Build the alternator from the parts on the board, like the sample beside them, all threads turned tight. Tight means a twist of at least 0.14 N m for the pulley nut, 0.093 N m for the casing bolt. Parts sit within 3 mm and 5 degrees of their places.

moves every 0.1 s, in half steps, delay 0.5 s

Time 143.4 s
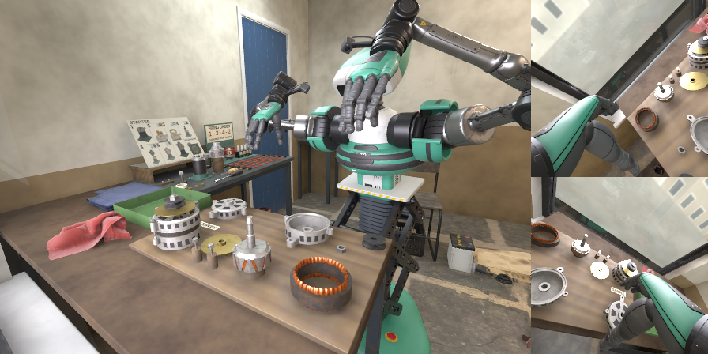C514 R499524459500600500425500433096t515488623i521606624m504606625r487607622l472604602e491509550 L546507379501600500574499567096t515512623i521394624m504394625r487393622l472396602e637499378

hold
R501490502e497508493 L501490502e492510497
R503474501e495514481 L503474503e473520496
R503460501499500503500e495512472 L503460503498500501500e463518497
R501454502e500506472 L503456501e460510503
R501466502500500500500e502510471 L500468500e460514507
R497480499e501520470 L497482497502500499500e461522509
R497498497e501526474 L495500498e467526504
R497506497502500499500 L497506497501500497500e479518502
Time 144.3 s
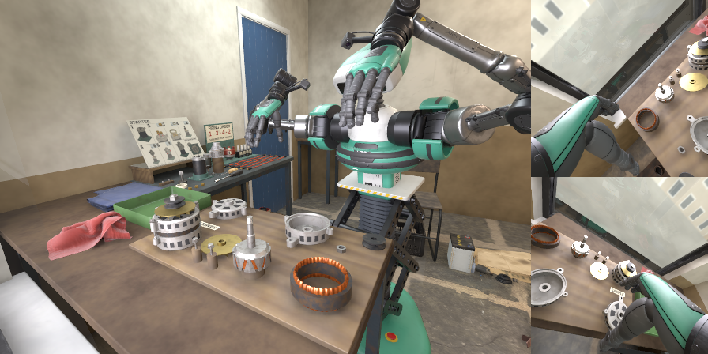C514 R499520459500600500426500433096t515488623i521606624m504606625r487607622l472604602e491511548 L546503379501600500574500567096t515512623i521394624m504394625r487393622l472396602e634501377

R499500498
hold
hold
B501497503
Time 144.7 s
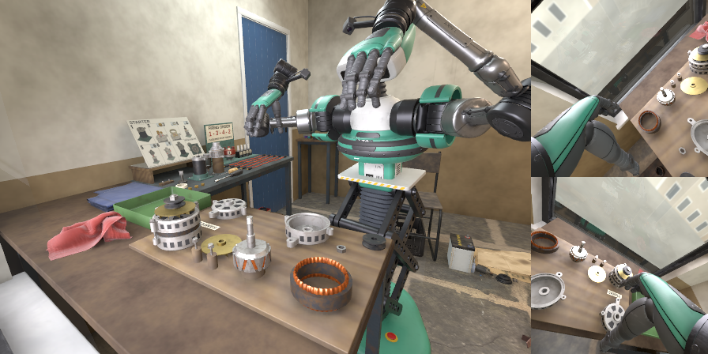C514 R499514459500600500426499433096t515488623i521606624m504606625r487607622l472604602e491513543 L546497379500600500574500567096t515512623i521394624m504394625r487393622l472396602e626504378

B506487511
L498500501 B513473522
B520460533
B525451541
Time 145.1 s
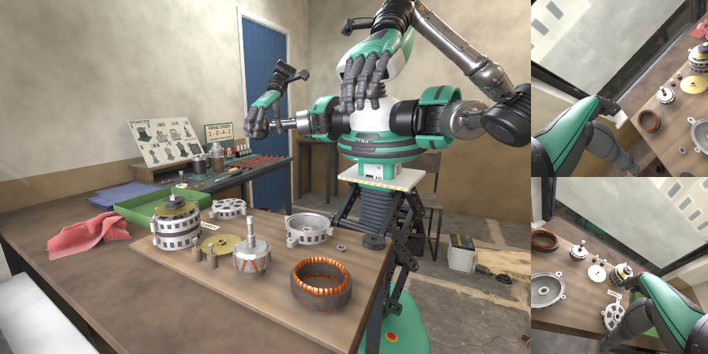C514 R499515459500600500426500433096t515488623i521606624m504606625r487607622l472604602e490515541 L545498379501600500574499567096t515512623i521394624m504394625r487393622l472396602e624507378

B528446545
B527447545
B524452541
B520461533
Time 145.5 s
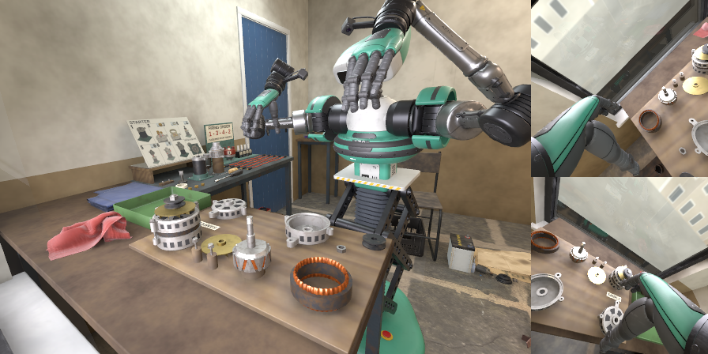C514 R495514457499600500429500430096t515488623i521606624m504606625r487607622l472604602e484515539 L545498379500600500571500570096t515512623i521394624m504394625r487393622l472396602e622507381

B514474523
B506488511
hold
hold
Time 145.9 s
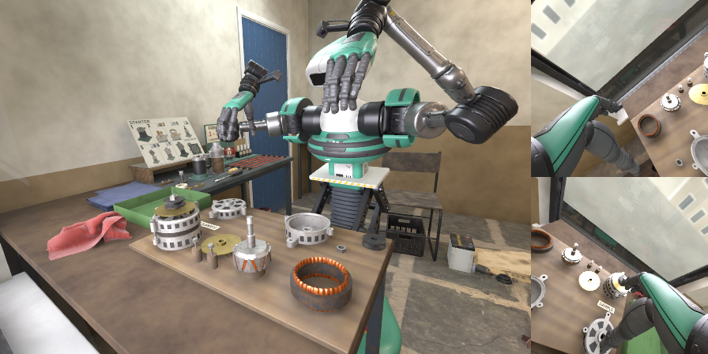C514 R476515451500600500438500422096t515488623i521606624m504606625r487607622l472604602e458515531 L535498380501600500562499578096t515512623i521394624m504394625r487393622l472396602e614507391

hold
hold
hold
hold
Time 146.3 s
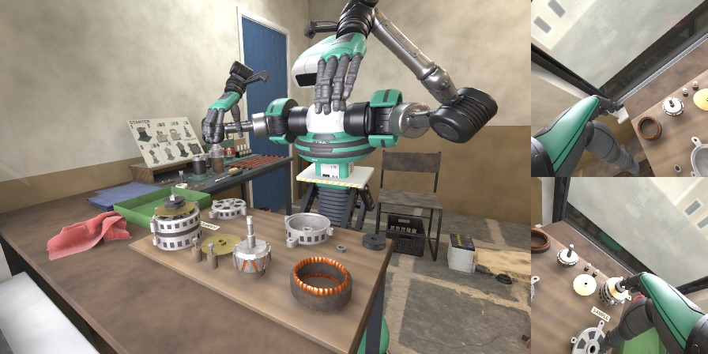C514 R469515447500600500442500418096t515488623i521606624m504606625r487607622l472604602e444515525 L532498380502600500558499582096t515512623i521394624m504394625r487393622l472396602e610507396

hold
hold
hold
Li501500500r500507501l500501501
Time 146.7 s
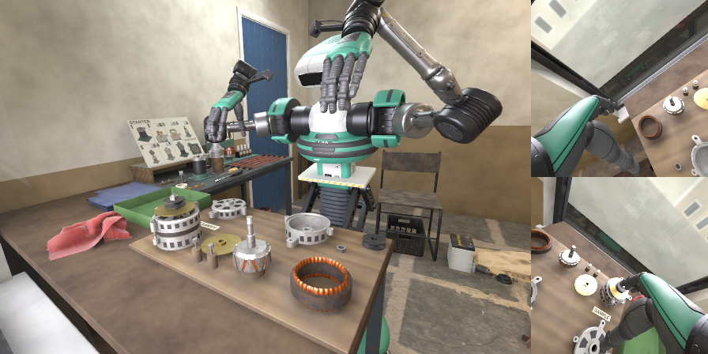C514 R470515447500600500442500418096t515488623i521606624m504606625r487607622l472604602e444515525 L534498380501600500558499582096t515512623i521394624m504394625r487393622l472396602e610507396

Li502500500m501500500r500533498l502518507
Lm502500500r501561474l505549500
Li502500500r502553453l507561474
Lr499527452l504541454
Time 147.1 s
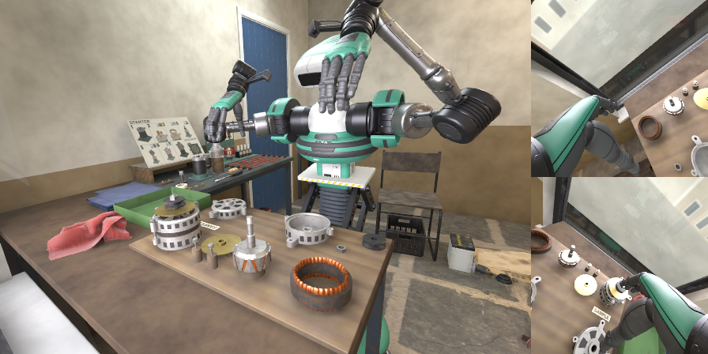C514 R470515447500600500442500418096t515488623i521606624m504606625r487607622l472604602e444515525 L534498380501600500558499582096t515512623i521394624m504394625r487393622l472396602e610507396

Lr501506475l501514462
Lr501501494l500500481
Lr501500498
R496502506 L499506498502496499500t500495501i500508501m500505500r501499496l501499497
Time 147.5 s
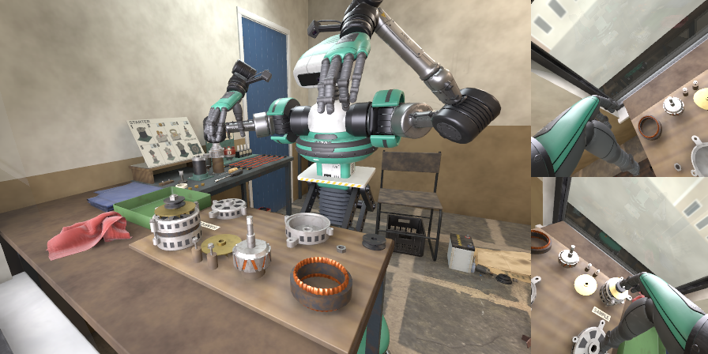C514 R470515447500600500442500418096t515488623i521606624m504606625r487607622l472604602e444515525 L533498380501600500558499582096t515512623i523394624m505394625r490446606l476435607e610507396

R488508513500496500500e496492538 L498520490505488496500t500490501i500514501m500511500e507494502
R476518527500494500500e496490566 L495538481509478494500t500489501i500513500m500512500e512488504
R465524537500492500500e501496585 L494554472510470494500t500487500i500511500m500512500e513486501
R456530547500490500500 L493570466513466495500t500488500i500512500m500512500e513490501
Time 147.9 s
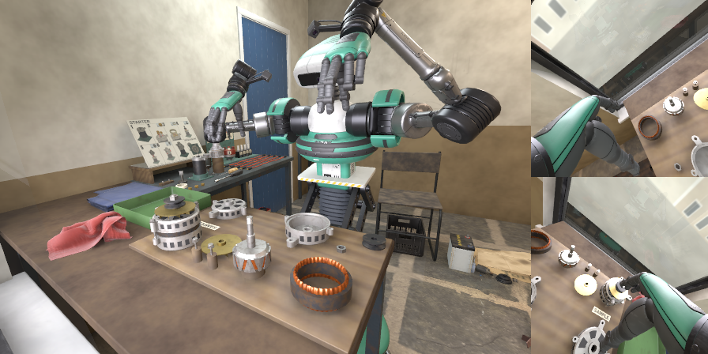C514 R470515447500600500442500418096t515488623i521606624m504606625r487607622l472604602e444515525 L533498380501600500558499582096t515512623i524395624m506394625r490460571l478461561e610507396

R448536555500490500500 L492584458515466494500t500488500i500513500m500512500e516490502
R442540561500490500500 L493594454515466494500t500487500i500511500m500512500e504502500
R439542565500490500500 L492598452514466497500t500489500i500505500m500510500
R439542565502492499500 L492604452514466497500t500497500i500502500m500505500
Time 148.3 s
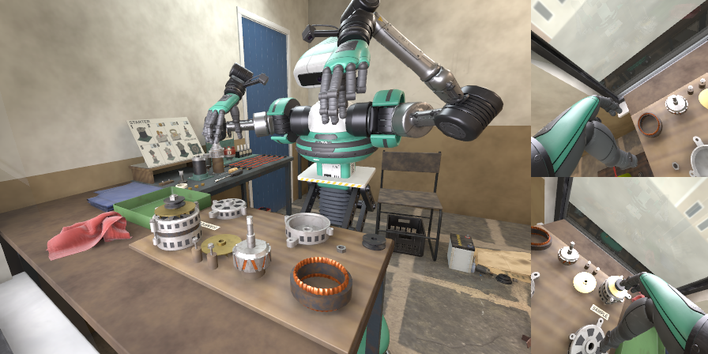C514 R467517451500600500445500417096t515488623i521606624m504606625r487607622l472604602e443514532 L533504377503600505548494587079t515501624i524410625m506406625r491459567l479461559e611505397

R442538561500492500500 L491602450514466499500t500498500i500501500m500503500
R448534553500492500500 L493604449514466499500t500494499i499505499m500504499r500500499
R455528545500492500500 L493602449515466500500t500499500i500501500m500501500
R466522535500492500500 L494600451515466500500t499500500i500499500
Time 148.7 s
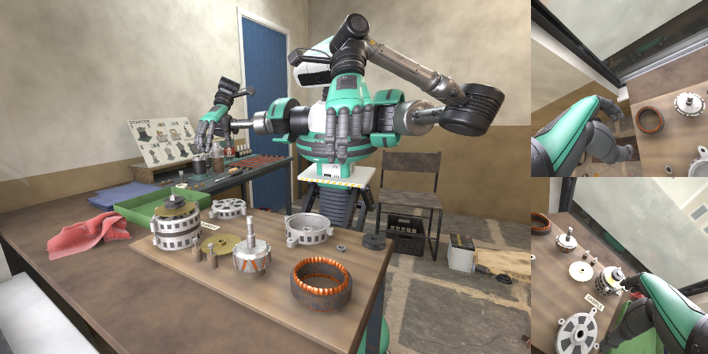C514 R456525462499600500451500413096t515488623i521606624m504606625r487607622l472604602e447512556 L531521369505599516525483595048t515485624i524424625m506421625r491459567l479461559e613504397

R475516525500492500500 L493592455513466501500t500501500e471526503
R485510517500494500500 L495582461514466503500e469520503
R493504509 L498568467512466504500
L499552475512468504500
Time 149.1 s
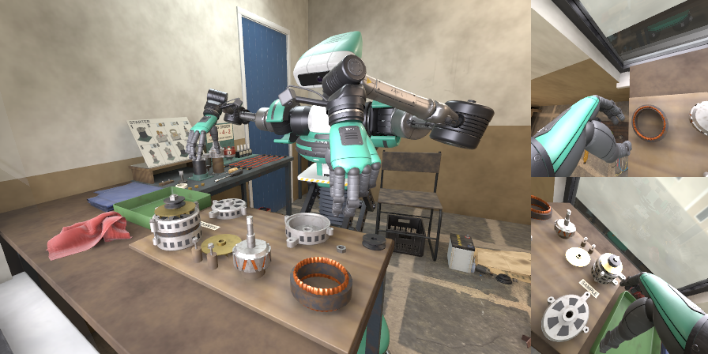C514 R444533474499600500456500410096t515488623i521606624m504606625r487607622l472604602e460501579 L529543359501596528502472596037t515479624i523428625m506427625r491459566l479461559e608511396

R500500500 L499538481510472505500
L499524487508480503500
L500510494503490503500
hold
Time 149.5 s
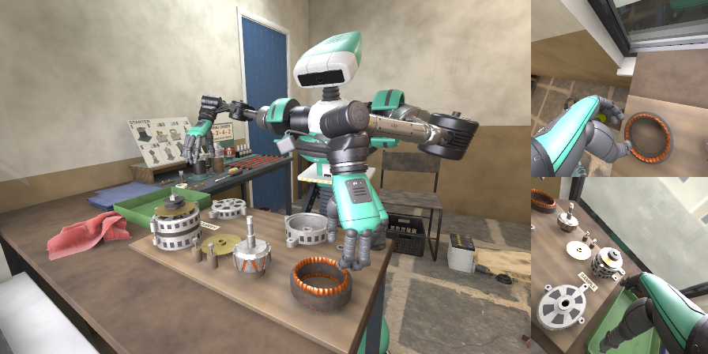C514 R440536479499600500461500408096t515488623i521606624m504606625r487607622l472604602e466497584 L528561351492592538479461590039t515480624i524426625m506426625r491459566l479461559e602517397

L501498502
hold
hold
hold
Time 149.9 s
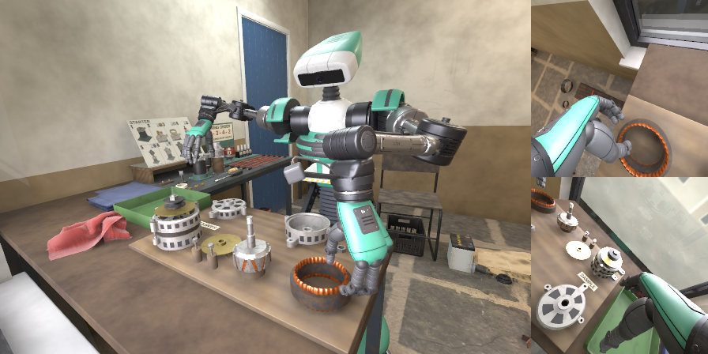C514 R439536479499600500461500408096t515488623i521606624m504606625r487607622l472604602e466497584 L527568347483589542465455582039t515480624i524426625m506426625r491459566l479461559e596520398

hold
L502510499
L503520501
L503532501501500497500
L503536501
L500536500
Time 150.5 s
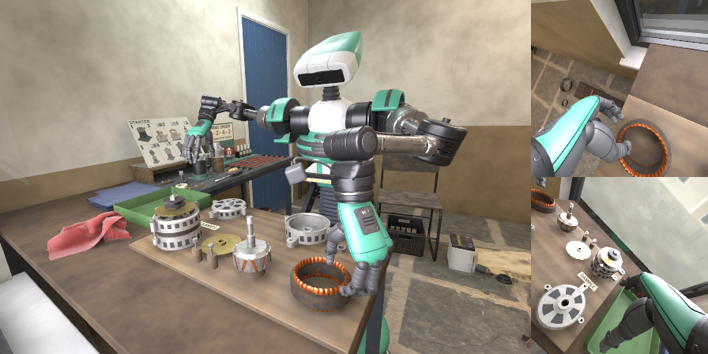C514 R439536479499600500461500408096t515488623i521606624m504606625r487607622l472604602e466497584 L527568347482589542465454582039t515480624i524426625m506426625r491459566l479461559e596520398

L500530500
L500520500
L500512500
L500506500
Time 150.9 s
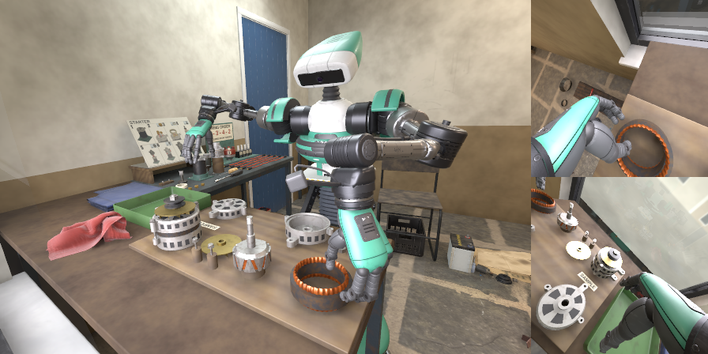C514 R440536479499600500461500408096t515488623i521606624m504606625r487607622l472604602e466497584 L527572347483589542465455582039t515480624i524426625m506426625r491459566l479461559e597522398

hold
L501500502
hold
hold
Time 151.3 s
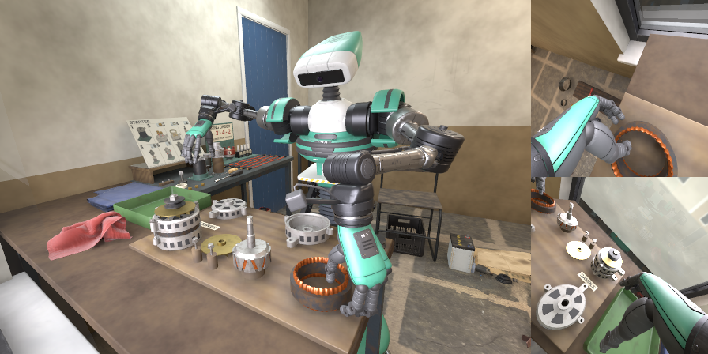C514 R440536479499600500461500408096t515488623i521606624m504606625r487607622l472604602e466497584 L528578347483589542464454582039t515480624i524426625m506426625r491459566l479461559e596525399

Lt500498500i500502500m500503500
Lt500496500i500504500m500505500
Li500504500
Lt500496500i500504500m501505500
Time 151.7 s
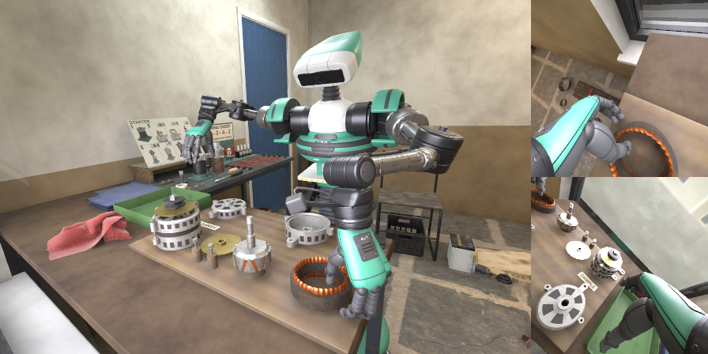C514 R439536479499600500461500408096t515488623i521606624m504606625r487607622l472604602e466497584 L527579347483589542464454582039t515480624i524426625m506426625r491459566l479461559e596525399

Lt500497500i500504500m501505500
Lt500497500i500504500m500505500
Lt500497500i500504500m500505500
Lt500497500i500504500m500505500
Lt500497500i500504500m500505500
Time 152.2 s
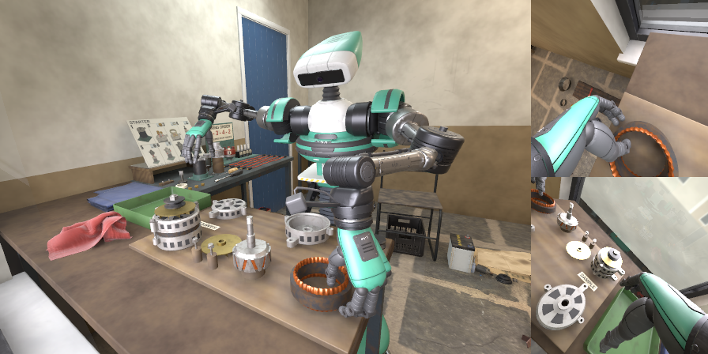C514 R439536479499600500461500408096t515488623i521606624m504606625r487607622l472604602e466497584 L528579347483589542464454582032t515477624i524429625m506430625r491459566l479461559e596525399

Lt500496500i500505500m500505500
Li500505500m500500499
Lt500496500i500505500m500499499
Lt499501500i500505500
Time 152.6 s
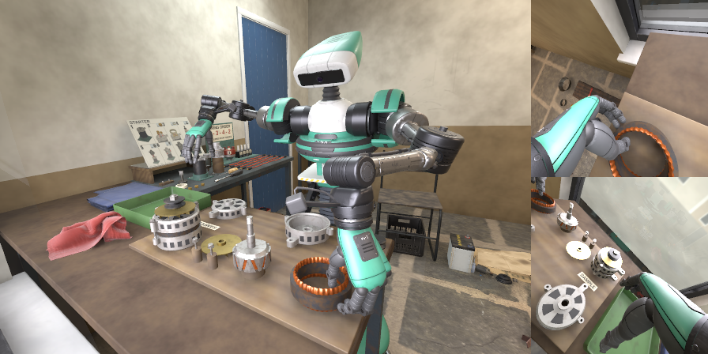C514 R440536479499600500461500408096t515488623i521606624m504606625r487607622l472604602e466497584 L528579347483589542464454582023t515473624i524434625m506436625r491459566l479461559e596525399

Lt500495499i499503499m500504499
Lt501484495i498507497m499509497r499500498l500500498
Lt503474490i498511495m499513495r499500497
Lt503473489i498512495m499513494r500500497l501500497
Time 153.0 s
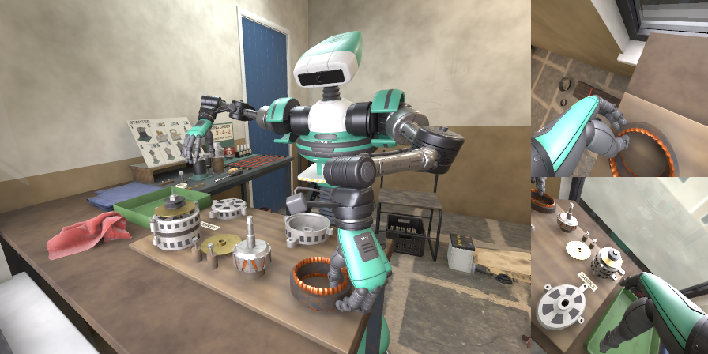C514 R440536479499600500461500408096t515488623i521606624m504606625r487607622l472604602e466497584 L528579347483589542464455582015t516470624i524440625m507440626r491459566l479461559e596525399

Lt503473489i498512495m499514494r500500497
Lr500500497l501499498
Lr500500497l500500498
Lr500500497l500500498
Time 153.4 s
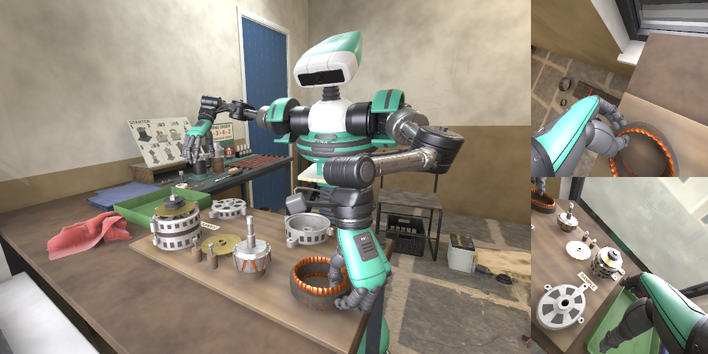C514 R439536479499600500461500408096t515488623i521606624m504606625r487607622l472604602e466497584 L528579347483589542464455582012t515469624i523442625m506441625r490459565l479461558e596525399

L502498499
L502490499501502502500i498511496r500499497l500499498
L500480500501508502500
L497466503503518501500
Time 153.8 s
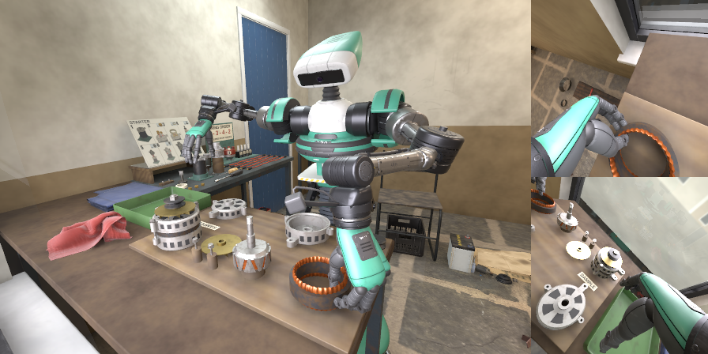C514 R439536479499600500461500408096t515488623i521606624m504606625r487607622l472604602e466497584 L527579348483589542464455582011t515468624i523443625m506441625r490460561l479460555e596525399

L494454513503528501500i498512495m499515493r500499499l500499499
L491446527503536503500
L490450540503538503500e519484495
L486460553505540502500r499499499l500500499e520486496
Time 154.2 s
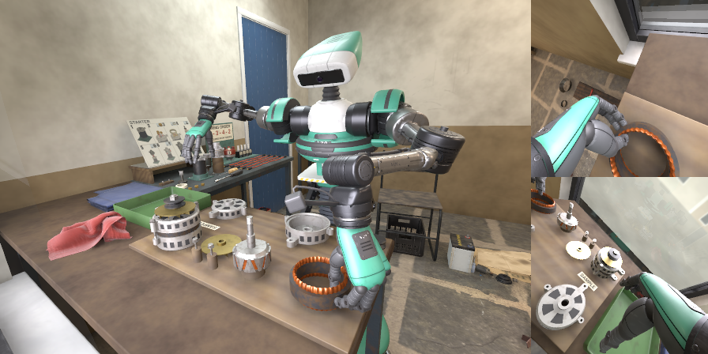C514 R439536479499600500461500408096t515488623i521606624m504606625r487607622l472604602e466497584 L528579348484590541465456583011t515467624i524443625m506441625r490459558l479460553e597525399

L486472557504540500500
L483478560503540501500
L484484562503538501500
L484488564504538500500
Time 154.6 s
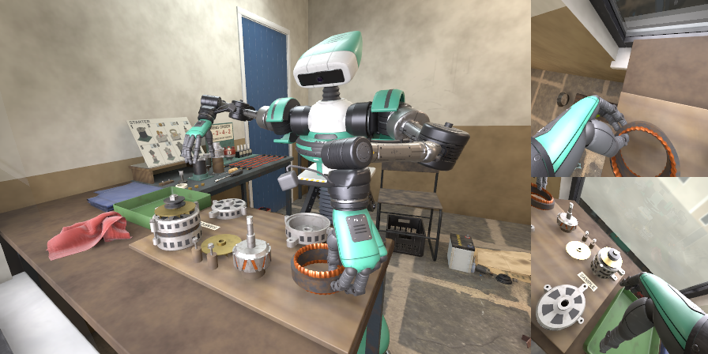C514 R439536479499600500461500408096t515488623i521606624m504606625r487607622l472604602e466497584 L527571351493590544483455588011t516467624i524442625m505441625r490458557l478458552e598523398

L486486563504538500500
L485488562504540500500
L484488562504540500500
L484488564504540500500t501474489m501514492
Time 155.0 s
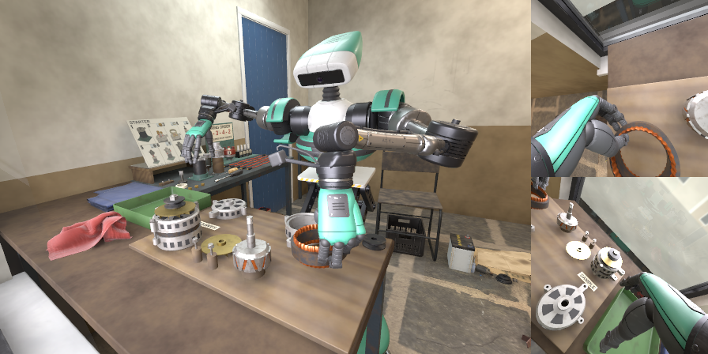C514 R439536479499600500461500408096t515488623i521606624m504606625r487607622l472604602e466497584 L524567363505590544509455589011t516468624i524442625m504441625r490457556l478458551e602521397

L484486564504538499500
L484488564504538499500e491494499
L484488564504540499500
L484488564502540499500
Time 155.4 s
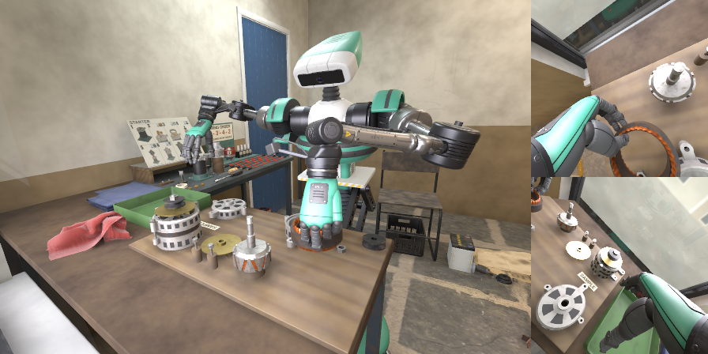C514 R439536479499600500461500408096t515488623i521606624m504606625r487607622l472604602e466497584 L521565376517589542533455583011t516468624i524442625m504441625r490457556l478458551e604522397

L484486564502538499500
L485488566504538499500
L485488566504538499500
L484490564504540499500
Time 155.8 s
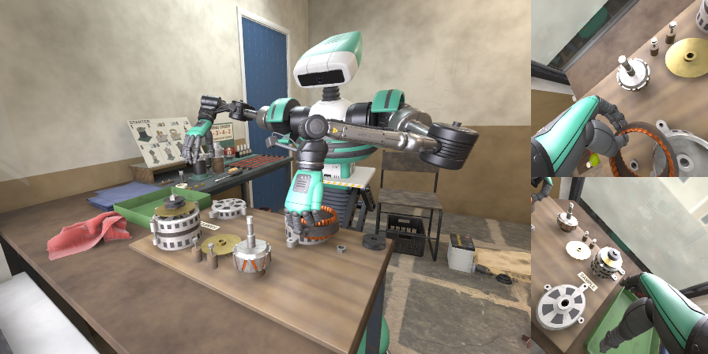C514 R439536479499600500461500408096t515488623i521606624m504606625r487607622l472604602e466497584 L518564389528589536555455570011t515467624i524443625m507440625r490457556l478458551e603523397

L484492564503540497500
L485496562503538497500
L488498556503538497500
L490504547501538497500
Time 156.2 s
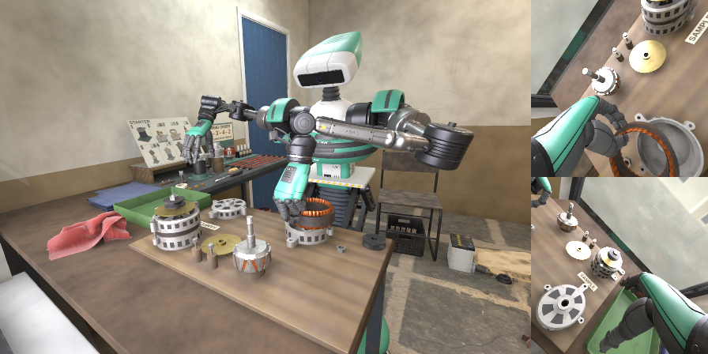C514 R439536479499600500461500408096t515488623i521606624m504606625r487607622l472604602e466497584 L516562401536589527572455552011t515467624i524443625m507440625r490457556l478458551e600523398

L492508535501538497500e483498505
L496510523501534497500
L498508511501528497500
L500504506501516497500
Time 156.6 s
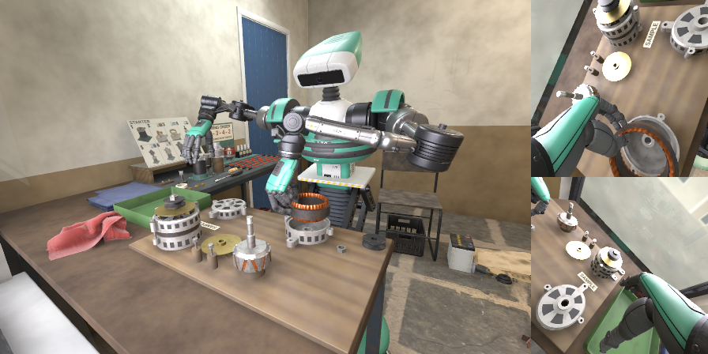C514 R439536479499600500461500408096t515488623i521606624m504606625r487607622l472604602e466497584 L513562414543589516584455530011t515467624i524443625m507440625r490457556l478458551e596524398

hold
L500494500500500496500t503475490m498516492
hold
hold
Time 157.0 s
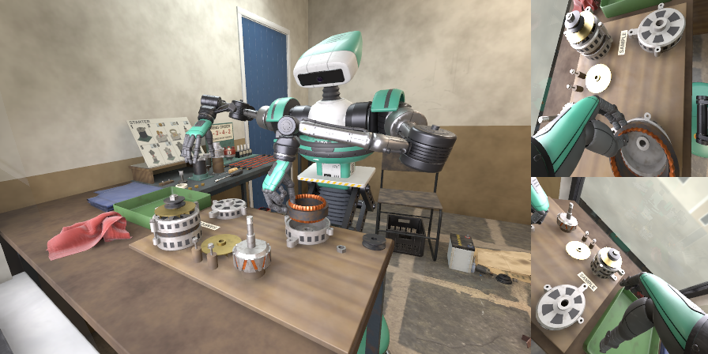C514 R439536479499600500461500408096t515488623i521606624m504606625r487607622l472604602e466497584 L512564420545589504589455508011t515467624i524443625m507440625r490457556l478458551e593524399

hold
hold
hold
L501494502500500496500
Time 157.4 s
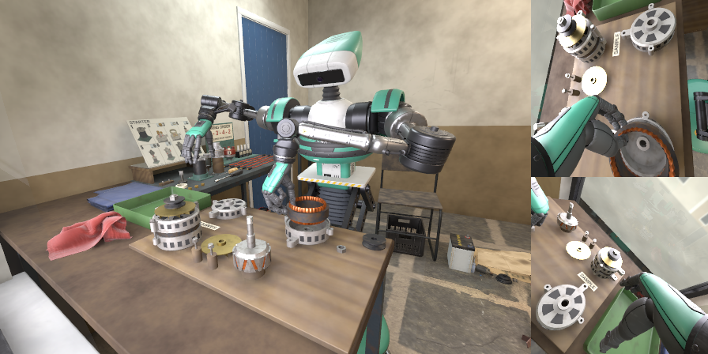C514 R439536479499600500461500408096t515488623i521606624m504606625r487607622l472604602e466497584 L512565420546589502589454503011t515467624i524443625m505441625r490457556l478458551e592525399

hold
hold
Lt501474490
L501494502
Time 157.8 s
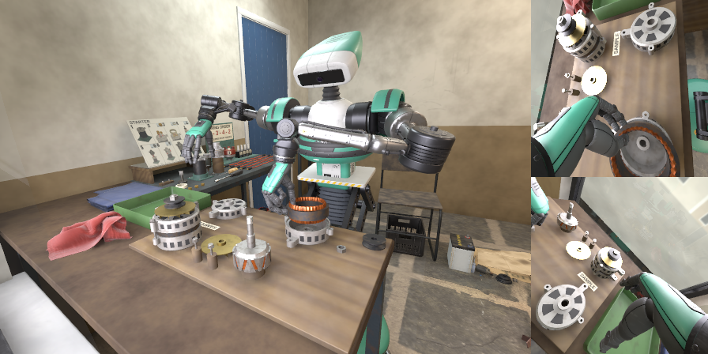C514 R439536479499600500461500408096t515488623i521606624m504606625r487607622l472604602e466497584 L512565420546589502589454503011t516468624i524443625m504442624r490457556l478458551e592525399

hold
hold
L499498496502498499500
L499504492506496500500
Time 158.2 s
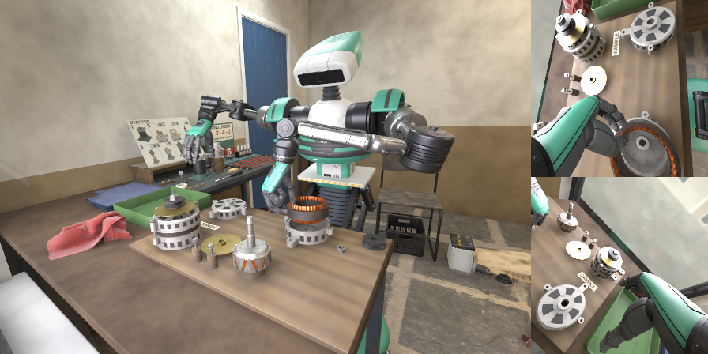C514 R439536479499600500461500408096t515488623i521606624m504606625r487607622l472604602e466497584 L512565420546589502588453503010t516468624i524443625m504442624r490457556l478458551e592525399

L500510489509496501500
L501512491509496501500t500474489
L500512496
L498512501
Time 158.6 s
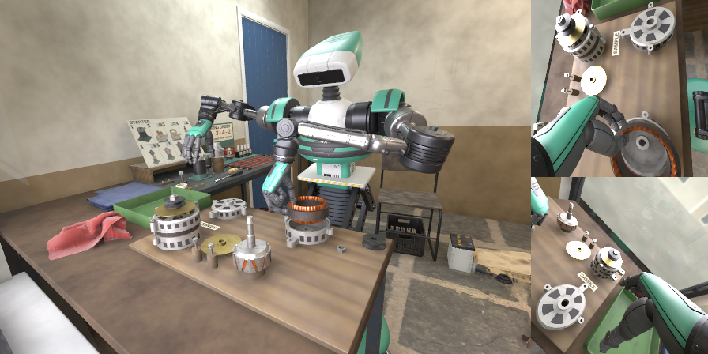C514 R439536479499600500461500408096t515488623i521606624m504606625r487607622l472604602e466497584 L512565420546589503589454503010t516468624i524443625m504442624r490457556l478458551e592525399

L499512503
L500510500
L500508500
L500506500
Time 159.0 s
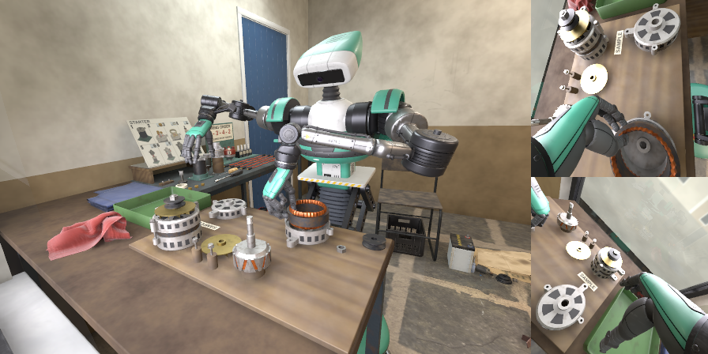C514 R439536479499600500461500408096t515488623i521606624m504606625r487607622l472604602e466497584 L512568418544589509590456504010t515468624i524443625m504442624r490457556l478458551e594527400

hold
Lt498475490i497513495
hold
hold
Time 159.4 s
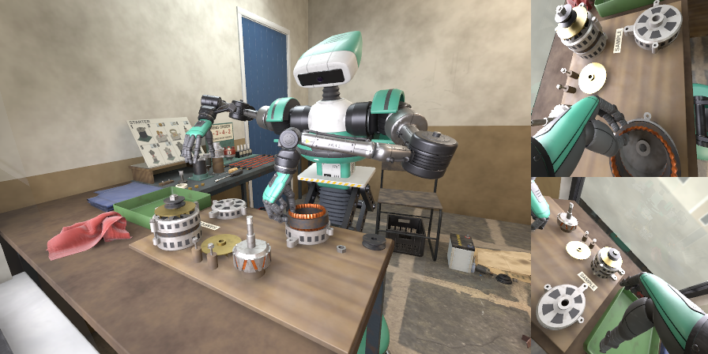C514 R439536479499600500461500408096t515488623i521606624m504606625r487607622l472604602e466497584 L511571418544589508589456504010t516467624i524443625m504443624r490457556l478458551e594528400

L500494500501500497500
hold
hold
hold
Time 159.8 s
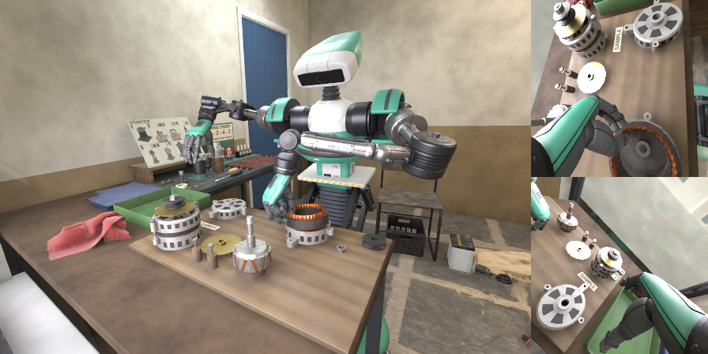C514 R439536479499600500461500408096t515488623i521606624m504606625r487607622l472604602e466497584 L511572418545589509589455504009t516467624i523442625m504443624r490457556l478458551e594528400

L500494500501500497500
hold
hold
hold
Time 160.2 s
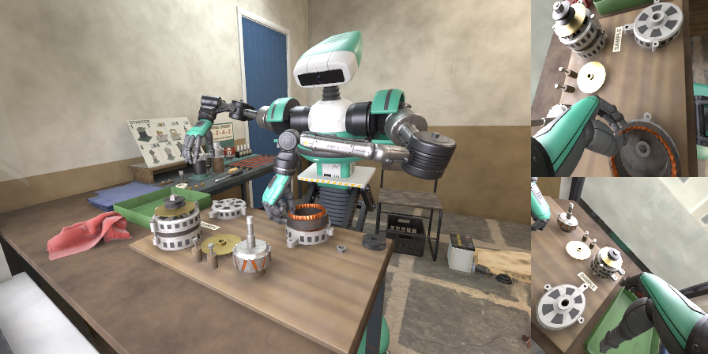C514 R439536479499600500461500408096t515488623i521606624m504606625r487607622l472604602e466497584 L511572418545589509589454504009t515467624i523442625m504443624r490457556l478458551e594528400

hold
L501498502500500500500t499486496i499506498m501508497
Lt500501500i500501500m500501500
L501498502499500498500i500499500m500499500
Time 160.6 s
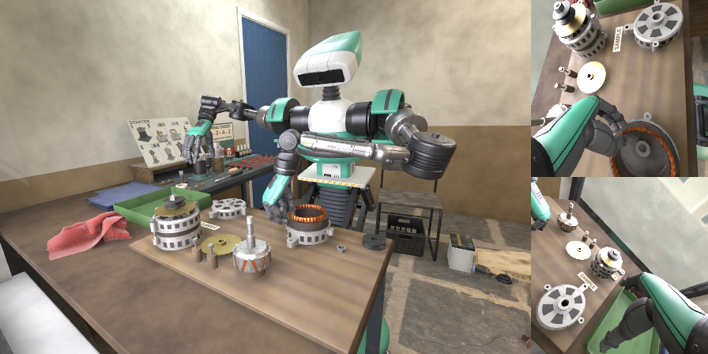C514 R439536479499600500461500408096t515488623i521606624m504606625r487607622l472604602e466497584 L511572418545589509589455504010t514468624i523443625m504442624r490457556l478458551e594528400

Lt500501500i500499500m500498500
Lt500501500i500498500m500497500
L500500500t500502500i500498500m499497500
Lt501506499i500492499m500493500r500500503l500501503
Lt501505500i500492500m502493501r500501504
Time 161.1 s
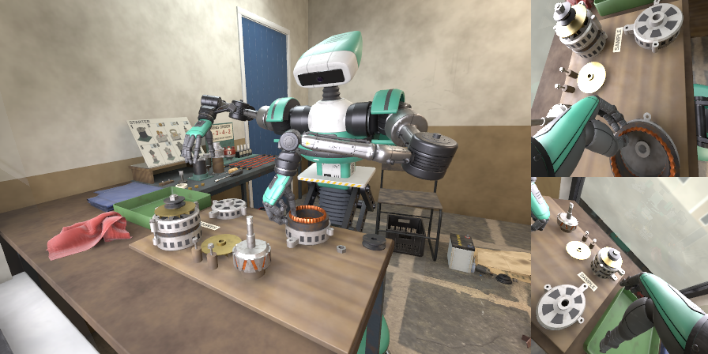C514 R439536479499600500461500408096t515488623i521606624m504606625r487607622l472604602e466497584 L511572418544589509589456504013t514470625i523442625m504442625r490457556l478458551e595529400

Lt501502500i501494500r500502507l501502506
hold
Lm501499500r500500503l500500503
Lr500500502l501500502
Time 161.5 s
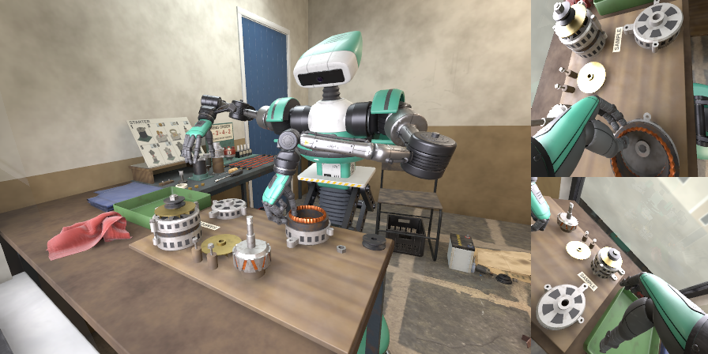C514 R439536479499600500461500408096t515488623i521606624m504606625r487607622l472604602e466497584 L511572418545589509589455504018t514472625i523439625m503439625r490457556l478459551e594528400

Lr500500502
hold
Lr500500501l500500501
L500496500
